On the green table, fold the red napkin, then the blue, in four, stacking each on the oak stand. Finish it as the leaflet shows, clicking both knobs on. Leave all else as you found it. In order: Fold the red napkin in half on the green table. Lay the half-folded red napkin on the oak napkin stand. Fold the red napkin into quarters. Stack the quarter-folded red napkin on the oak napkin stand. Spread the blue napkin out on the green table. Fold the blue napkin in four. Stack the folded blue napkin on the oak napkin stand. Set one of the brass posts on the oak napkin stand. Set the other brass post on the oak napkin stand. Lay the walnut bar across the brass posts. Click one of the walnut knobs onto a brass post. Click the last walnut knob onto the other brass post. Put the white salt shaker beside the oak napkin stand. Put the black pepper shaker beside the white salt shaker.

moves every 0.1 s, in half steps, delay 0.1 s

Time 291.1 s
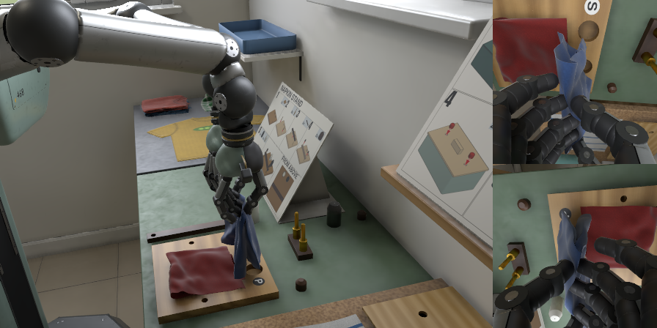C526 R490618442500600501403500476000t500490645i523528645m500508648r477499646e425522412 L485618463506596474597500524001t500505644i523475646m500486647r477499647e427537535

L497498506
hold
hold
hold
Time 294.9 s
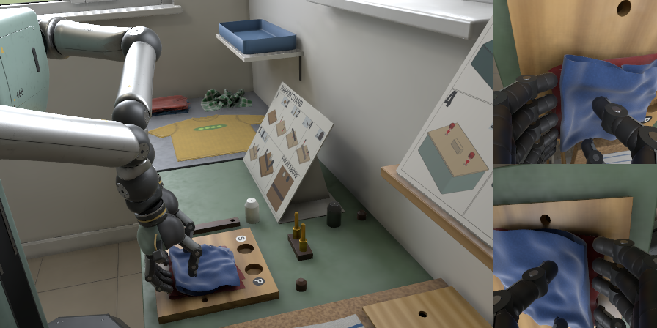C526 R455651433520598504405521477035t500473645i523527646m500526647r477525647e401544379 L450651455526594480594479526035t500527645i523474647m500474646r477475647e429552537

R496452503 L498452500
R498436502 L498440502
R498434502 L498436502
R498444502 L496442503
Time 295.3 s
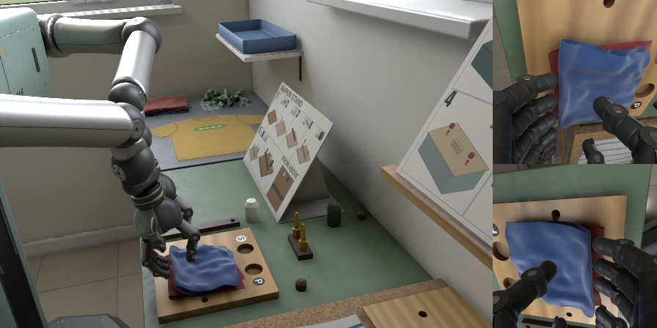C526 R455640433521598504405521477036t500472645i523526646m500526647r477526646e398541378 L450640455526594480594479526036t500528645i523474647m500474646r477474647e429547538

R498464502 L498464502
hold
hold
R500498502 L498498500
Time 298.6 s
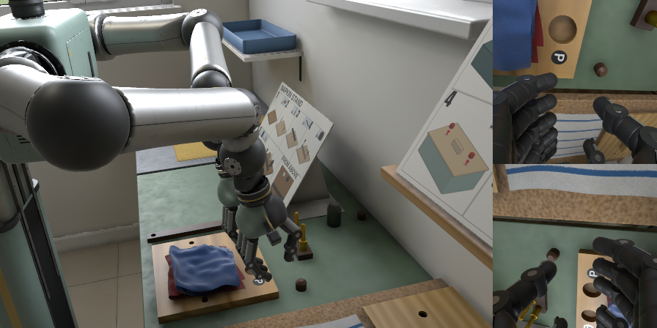C526 R504634419520598506408521468036t500472645i523526646m500526647r477526646e452538358 L497634441528595483591480535036t500528645i523474647m500474646r477474647e469542523

Rt500499500i500502501m500501500r500502501
Rt500489504i500518503m500511503r500518503
Rt500472505i500544500m500528504r500545500
Rt500460501i500559490m500540500r500557492
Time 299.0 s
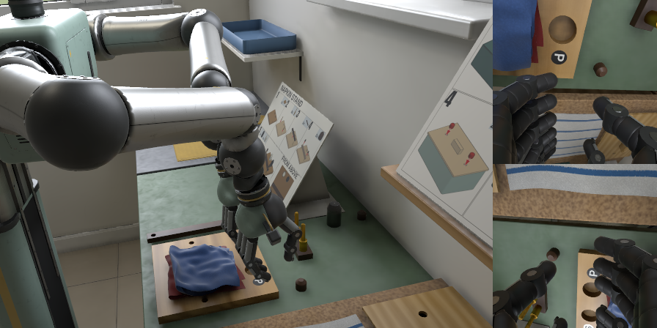C526 R504634419520598506408521468041t500470646i523531648m500529648r477531648e452538358 L497634441528594483591480535036t500528645i523474647m500474646r477474647e469542522

Rt500464497i500551485m500536496r500550485
Ri500535482r500530486
Rt500486496i500517489r500515491
Ri500509492m500504499r500510492
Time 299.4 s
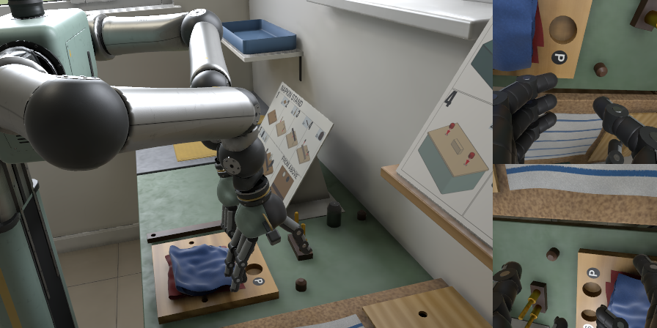C526 R504634419520598505408521468121t500432647i523593637m500570647r477591638e452538358 L497634441528594483591479535036t500528645i523474647m500474646r477474647e469542522

Rr500508494
R499498506t500501499m500496500 L496496513
R504496518498500502500t500506499i500502499m500492500 L491494538500500502500
R510494533499502504500t500509500m500490500 L484490565503500504500
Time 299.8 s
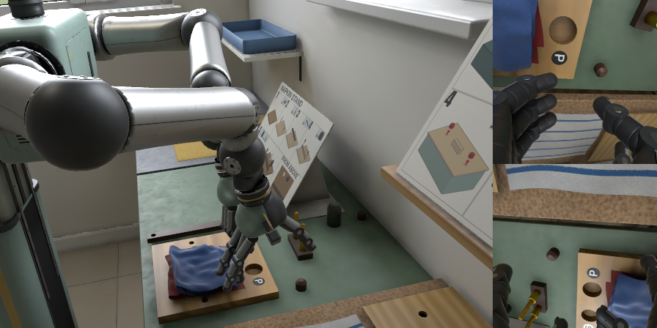C526 R504634419520598506408521468126t500426645i523602629m500573647r477602630e452538358 L497634442528595483591479535036t500528645i523474647m500474646r477474647e469542523

R514492547499504506500t500510500m500490500 L480488591503500506500
R517490552497504508500t500510500m500490500 L478486608503498508500
R522490560497502510500t500508500m500489500 L475484618505498507500
R525490565497504510500t500507500m500489500 L472484623505500509500e494480606
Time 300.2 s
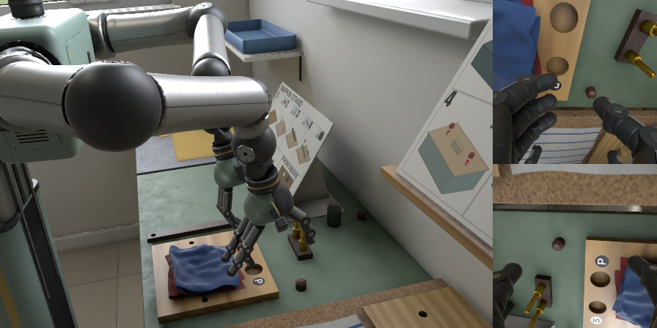C526 R507633428515599504406516470105t500437645i523603629m500560647r477603629e461536367 L493632459524596484592482535036t500528645i523474647m500474646r477474647e472540540

R523490570497504510500t500506500m500489500 L472484623505500509500e486476607
R526488573498504512500t500507499m500489500 L472484625507500509500
R526488575498504512500t500507499m500488500e548488589 L472486625507500509500
R528490575498504512500t500508500m500488500e543476599 L472484625505498509500
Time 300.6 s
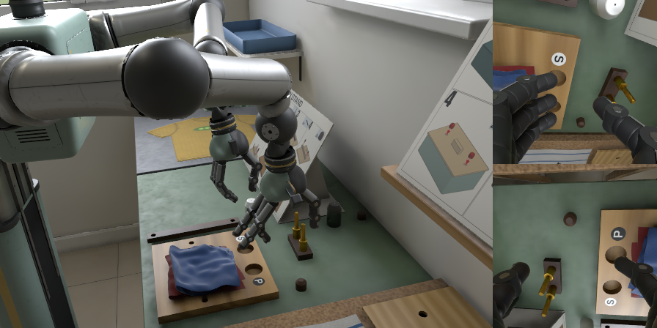C526 R514631442507600502404507472084t500445645i523603629m500546647r477602629e473534383 L488629486519598488593486535036t500528645i523474647m500474646r477474647e469536563

R528494573496504513500t500509500m500488500e538480602 L472484623505498507500e455482601
R525504571496504513500t500509500m500490500e534500602 L472484627505500507500e444462596
R521524566497504510500t500509500m500495500 L474484624505500509500e437466591
R517544550499504506500t500509500m500496500 L473484620505498509500e433482587
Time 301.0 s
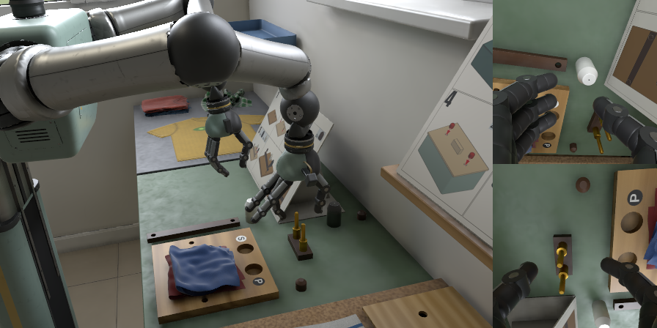C526 R520631458496600499403496475061t500454645i523603629m500532647r477602629e482531404 L482626514513599492593490535036t500528645i523474647m500474646r477474647e459530587

R510562529t500509500m500498500 L471486621507498509500
R504568512t500511500 L473484620505500507500e421480573
R500566502t500502499i500499501m500495499 L474482622505500507500e414480570
R500554498t500501500i500499500m500499500e504544512 L475482614505500507500e421494559
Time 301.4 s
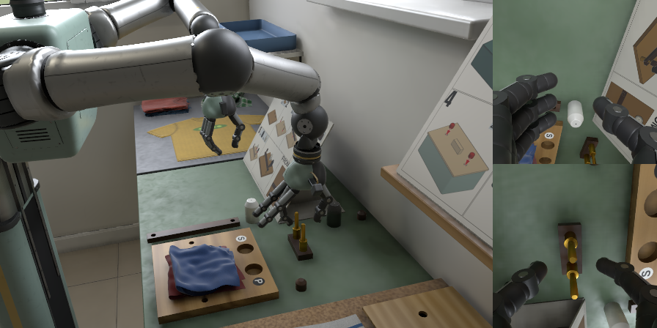C526 R523643466493600498403493477048t500464645i523603629m500529647r477602629e485539416 L476623541507600495594495535036t500528645i523474647m500474646r477474647e442526606

R497546496t500502500m500501500 L476486606507500507500e432504547
R498540498t500502500m500499500 L480488591505498507500e442508536
R498530498t500506499i500501499m500492498r500498501 L483490571505498505500e457508526
R498518498t500502500i500504496m500501500r500500499 L488494548e472504516
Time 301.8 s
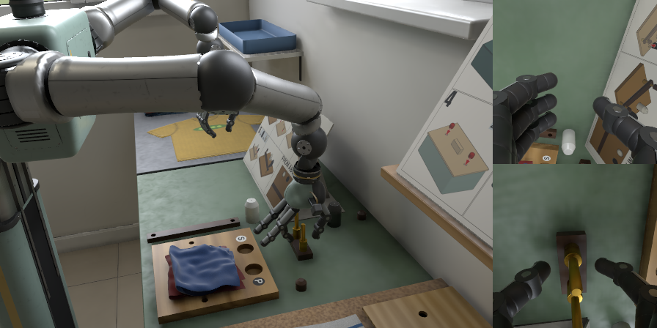C526 R523654466493600498403493477044t500466645i523599633m500528646r477602629e486547417 L471620564502600498594499535036t500528645i523474647m500474646r477474647e425526618

R498506498t500502500i500502498r500501499 L495496521502500502500e491500505
Le506500497
Ri500505496
hold
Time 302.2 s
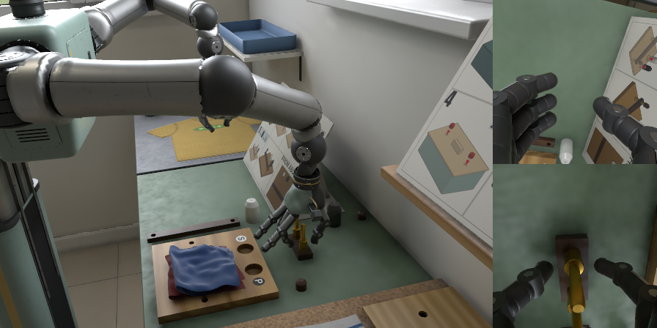C526 R523656466494600498403493477041t500469645i523597634m500528646r477603629e486548418 L470619571500600499593500536036t500528645i523474647m500474646r477474647e421527620

L498498498
R498498498
R499500494i500502498 L497498496
L499498494
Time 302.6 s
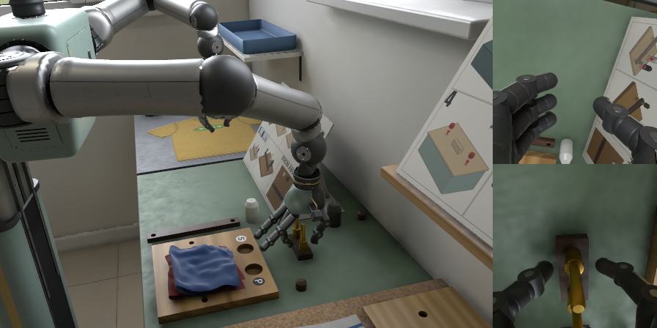C526 R523656466494600498403493477042t500469645i523601630m500529646r477603629e486548418 L470619571500600499593500536036t500528645i523474647m500474646r477474647e421527620

hold
R498498498i500503498
hold
Ri500502498m500499500
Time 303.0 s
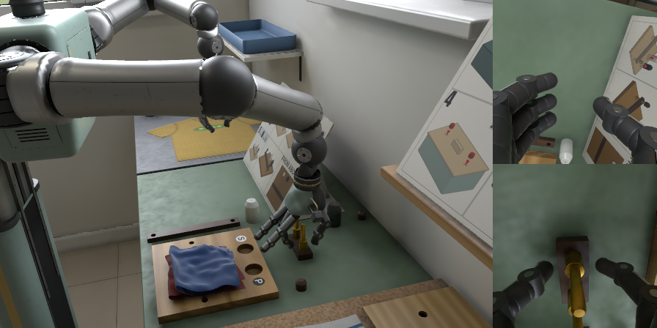C526 R523657465494600498403493477042t500469645i523601631m500529646r477603629e486548417 L470619570500600500593500536036t500528645i523474647m500474646r477474647e421527620

R497498496t500504500m500496500
R499500494t500508500m500492500
Rt500510500m500490500
Rt500512500m500489500
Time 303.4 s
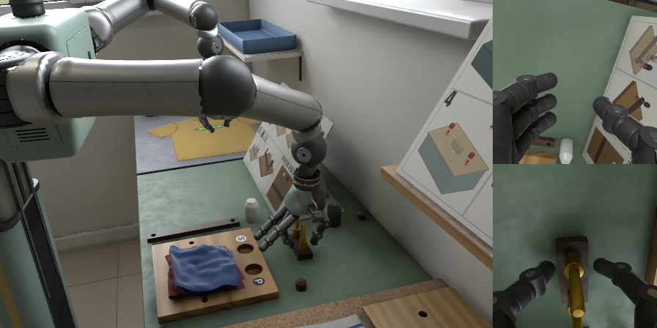C526 R523657465494600498403493477035t500472645i523603629m500525646r477603629e486548417 L470619570500600499593500536036t500528645i523474647m500474646r477474647e421527620

Rt500506500m500496500
Rt500507498i500497503m500490497r500498502
Rt500501500i500499501m500499500r500499500
hold
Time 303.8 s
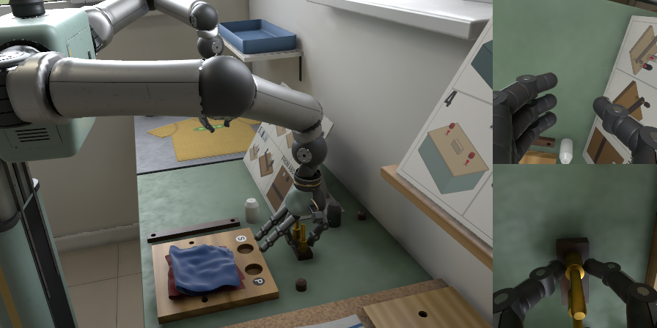C526 R523657465494600498403493477017t500481645i523603629m500516646r477603629e486548417 L470619570500600499593500536036t500528645i523474647m500474646r477474647e421527620

Rt500508498i500499501m500489496r500498501
Rt500516494i500497503m500477490r500497503
Rt500520491i500494505m500471485r500496504
Ri500492506r500494505
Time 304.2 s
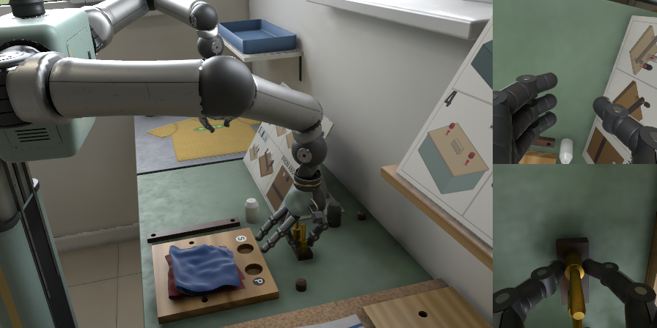C526 R523657465494600498403493477013t500483645i523600631m500514646r477600631e486548417 L470619570500600499593500536036t500528645i523474647m500474646r477474647e421527620

R500496498t500520491i500493505m500471485r500494505
R500478498i500494505r500494505
R496456497i500493504r500493504
R476444483i500493504r500493504
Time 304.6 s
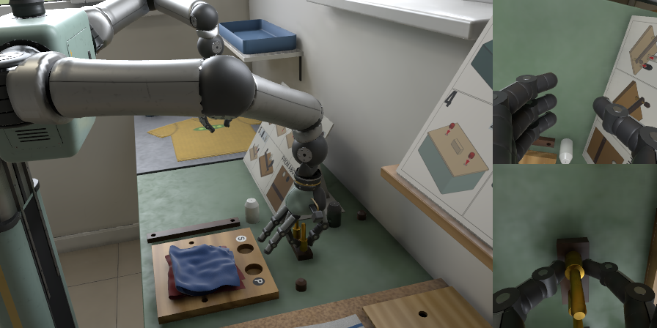C526 R523655465494600498403493477012t500484644i523592638m500513646r477594636e486547417 L470619570500600499593500536036t500528645i523474647m500474646r477474647e421527620

R449444464r500495503
R424456443i500494503r500493504
R409474433
R402482430i500495503r500494503
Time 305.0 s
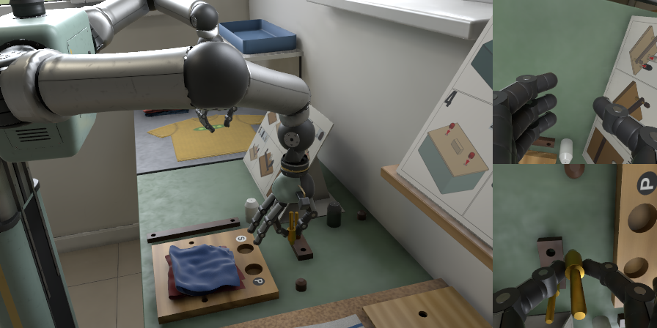C526 R514645459494600498403494477012t500484644i523584642m500514646r477586641e483540403 L470619570500600499593500536036t500528645i523474647m500474646r477474647e421527620

R402486430i500496502r500496502e463488416
R404486432
R400486428r500497501
R400488428
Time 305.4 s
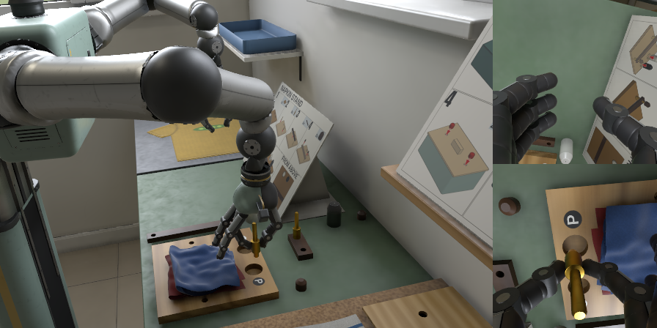C526 R492641444494600499403494477012t500484644i523579645m500514646r477580644e474538383 L470619570500600499593500536036t500528645i523474647m500474646r477474647e421527620

R402492430498500502500
R418508444
R440528459e469514464
R464538474
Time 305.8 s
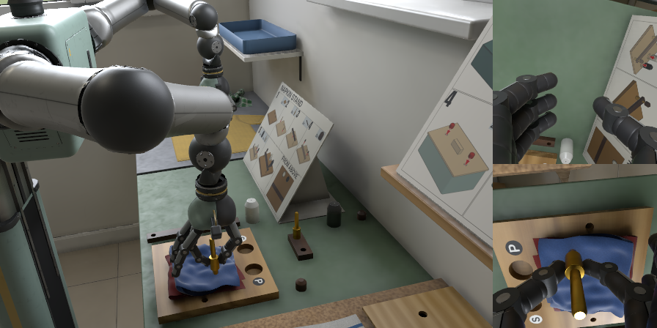C526 R472641430494600498403494477012t500484644i523578645m500514646r477578645e462540367 L470619570500600500593500536036t500528645i523474647m500474646r477474647e421527620

R487536492
R498524498
R500508502
hold
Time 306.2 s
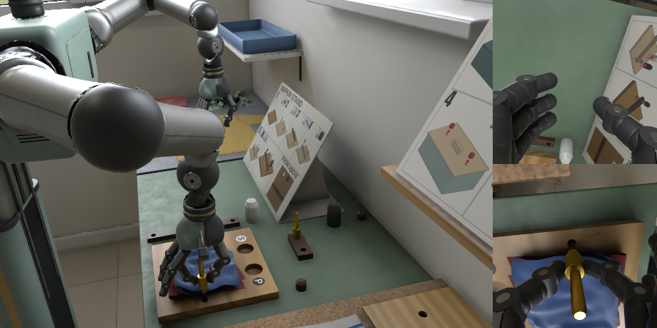C526 R468648427493600498403493477012t500484644i523578645m500514646r477578645e460543365 L470619570500600500593500536036t500528645i523474647m500474646r477474647e421527620

hold
R498498498
R497500496
R499504494502500500500
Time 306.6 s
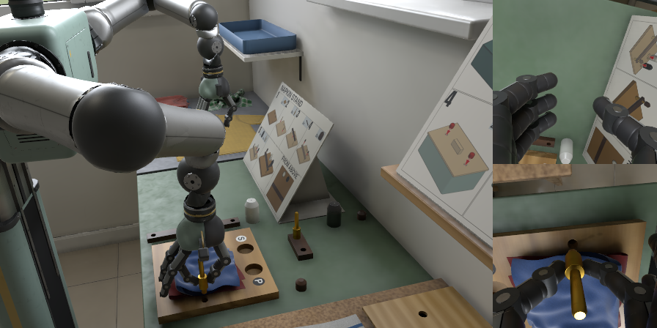C526 R468648427493600498403493477012t500484644i523578645m500514646r477578645e460543365 L470619570500600500593500536036t500528645i523474647m500474646r477474647e421527620

R499506494502500502500
R497506492
R497506494
R499508496
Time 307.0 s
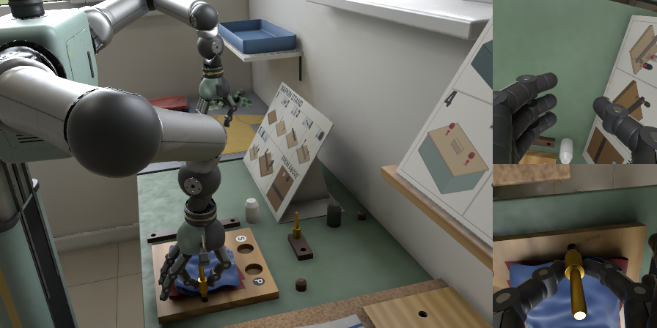C526 R468650426492600499403492477012t500484644i523578645m500514646r477578645e459544363 L470619570500600500593500536036t500528645i523474647m500474646r477474647e421527620

R500508498
R498508498
R496510499
R498510500502500500500
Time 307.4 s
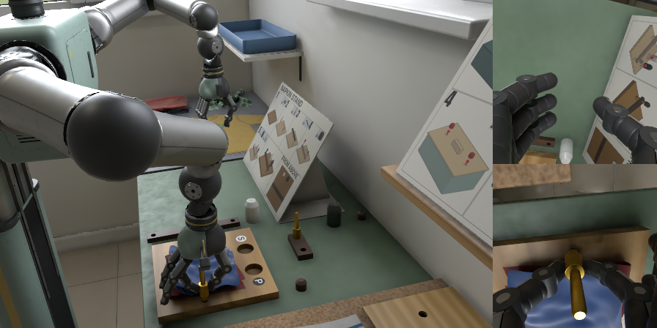C526 R468652425492600499403492477012t500484644i523578645m500514646r477578645e459545363 L470619570500600500593500536036t500528645i523474647m500474646r477474647e421527620

R498498500500500500500
hold
hold
R500498498
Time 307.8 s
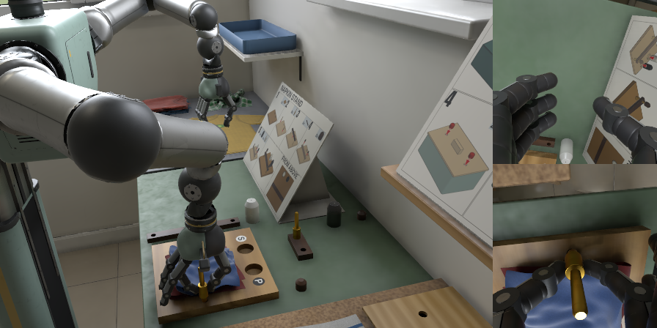C526 R468652425492600499403492477012t500484644i523578645m500514646r477578645e459546363 L470619570500600500593500536036t500528645i523474647m500474646r477474647e421527620

hold
hold
hold
R498502500
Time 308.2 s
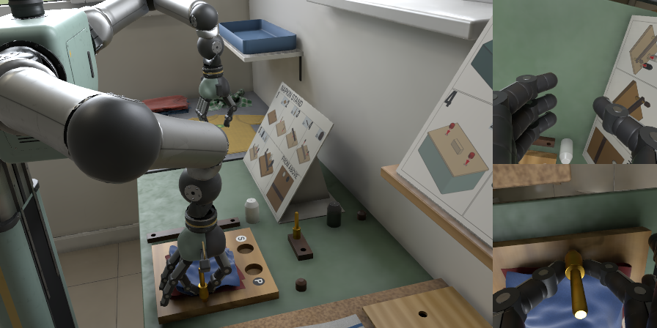C526 R468652425492600499403492477012t500484644i523578645m500514646r477578645e459546363 L470619570500600500593500536036t500528645i523474647m500474646r477474647e421527620

R498506500
R498508500
R498508498
R498508498
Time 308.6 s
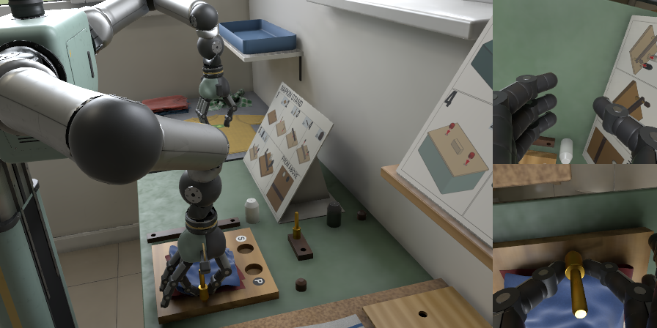C526 R468654425492600499403492477012t500484644i523578645m500514646r477578645e459546364 L470619570500600500593500536036t500528645i523474647m500474646r477474647e421527620

R498508500
R498506500
hold
hold
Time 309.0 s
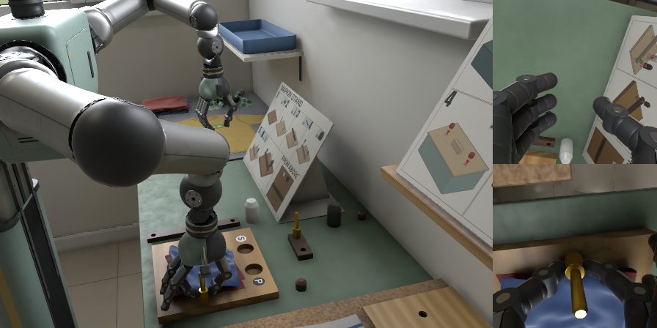C526 R468656425492600499403492477012t500484644i523578645m500514646r477578645e460547364 L470619570500600500593500536036t500528645i523474647m500474646r477474647e421527620

R498496498
Rt500514494i500504498m500478489r500505498
Rt500500499i500514492m500496497r500513493
R498494498t500488501i500517490m500512501r500521487
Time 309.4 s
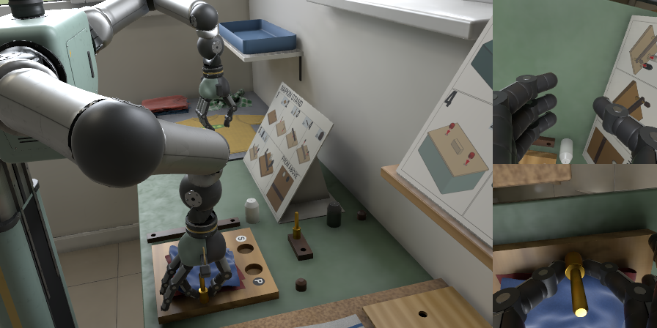C526 R468656425492600499403492477012t500484644i523579645m500514646r477579645e460547364 L470619570500600500593500536036t500528645i523474647m500474646r477474647e421527620

R498482500t500486501i500516489m500515501r500519487
R498470500t500486501i500513490m500516501
R498454500t500493500m500508500r500506495
R498440500
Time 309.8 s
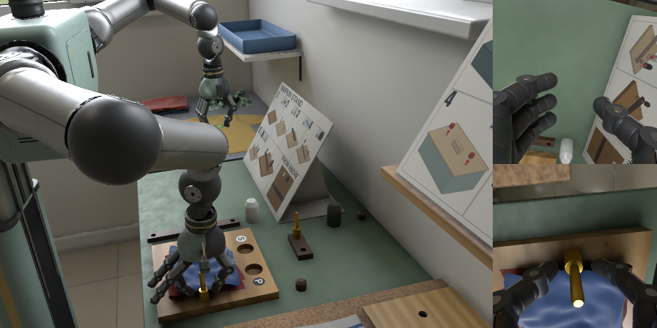C526 R468652425492600499403492477037t500472645i523598633m500527647r477600631e459546363 L470619570500600500593500536036t500528645i523474647m500474646r477474647e421527620

R498436498
R496444499m500499500
R498464500
hold
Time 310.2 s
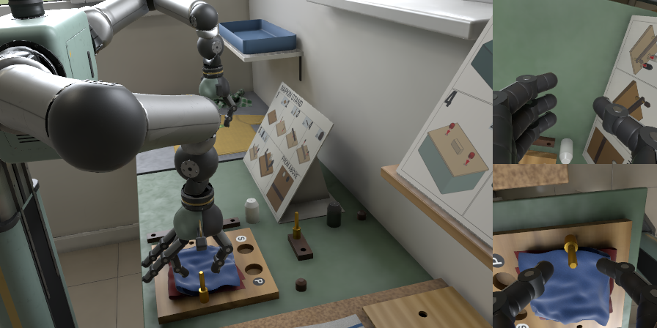C526 R467639425493600499403493477043t500469645i523602629m500530646r477602629e456540361 L470619570500600500593500536036t500528645i523474647m500474646r477474647e421527620

hold
hold
hold
hold
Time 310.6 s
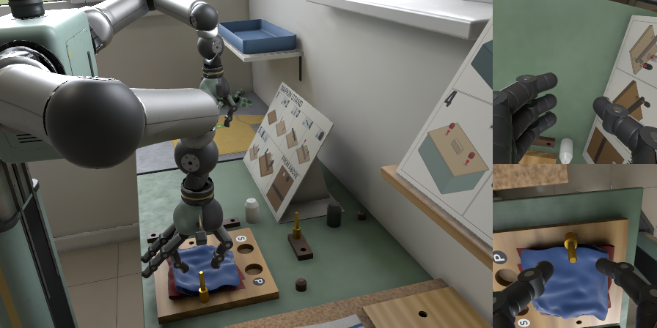C526 R468638425492600499403492477042t500469645i523602629m500529646r477602629e456540361 L470619570500600500593500536036t500528645i523474647m500474646r477474647e421527620

hold
R498500500
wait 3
R505480509e507484505
R519466522e519474520
R542468545e542470545
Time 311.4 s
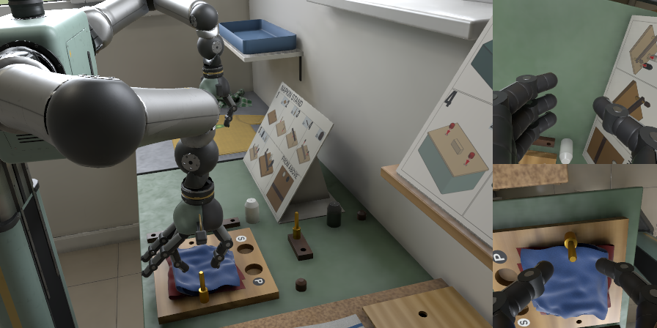C526 R468637426492600499403492477042t500469645i523602629m500529646r477602629e456539361 L470619570500600500593500536036t500528645i523474647m500474646r477474647e421527620

R563480568e564460576
R577486583e568460590
R582488588e563476595
R582490590e557490597
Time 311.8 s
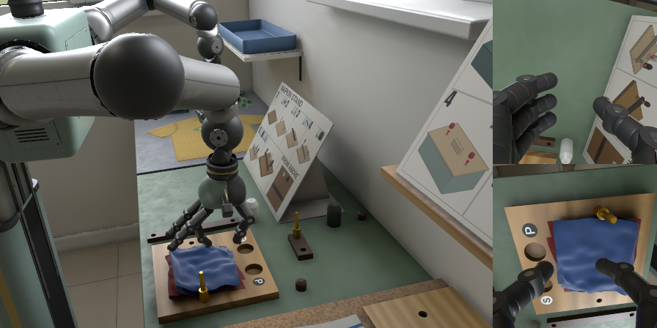C526 R481632439492600499403492477042t500469645i523602629m500529646r477602629e468531376 L470619570500600500593500536036t500528645i523474647m500474646r477474647e421527620

R582490588e549492596
R584490588
R584490588499500496500
R584498588
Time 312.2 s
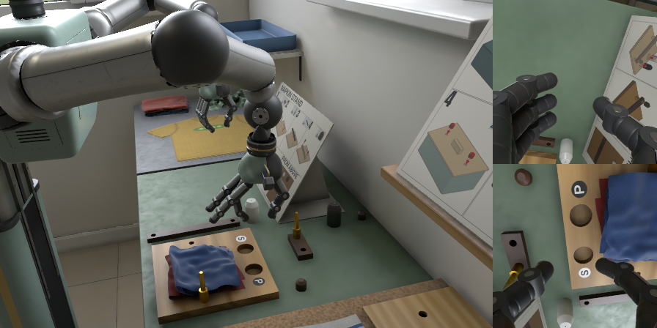C526 R500630458492600499403492477042t500469645i523602629m500529646r477602629e479529397 L470619570500600500593500536036t500528645i523474647m500474646r477474647e421527620

R579512582
R563550562
R542586541
R518598518
